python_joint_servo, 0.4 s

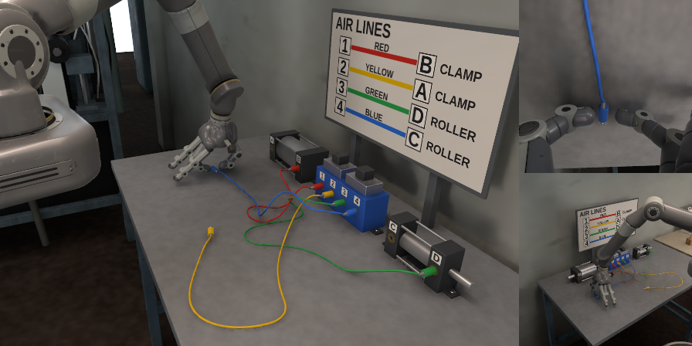R joints -31 66 -6 82 -132 -36 16, 604 352 13, -1 26 -96, -98 19 6, 26, tips 0 -26 157, 30 125 157, 0 23 160, -30 123 159. Torso joints 931. Base. Camera 0 -684 560, 54 72 -43, 80 -60 0
arm.servo_j([-0.544, 1.150, -0.103, 1.428, -2.303, -0.632, 0.288])
arm.gripper.move(0.026)
arm.move_thumb(0.000, -0.026, 0.157)
arm.move_index(0.030, 0.125, 0.157)
arm.move_middle(0.000, 0.023, 0.160)
arm.move_ring(-0.030, 0.123, 0.159)
torso.move(0.931)
base.move(0.000, 0.000, 0.000)

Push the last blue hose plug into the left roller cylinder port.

arm.servo_j([-0.542, 1.168, -0.102, 1.413, -2.302, -0.631, 0.277])
arm.gripper.move(0.028)
arm.move_thumb(0.000, -0.026, 0.158)
arm.move_middle(0.000, 0.024, 0.160)
arm.move_ring(-0.030, 0.124, 0.157)
